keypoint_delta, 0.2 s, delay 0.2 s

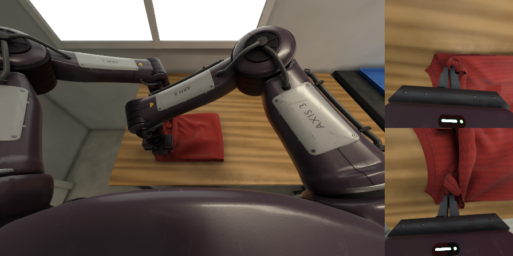R -126 546 218, 4 100 0, 100 -4 0, 4. L -126 546 407, 3 100 0, 100 -3 0, 4. Base. Head 0 57. Camera 594, 0 84 54, 100 0 0

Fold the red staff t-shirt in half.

R499500500484501500520500500 L500500499517499500481501501 B500500500
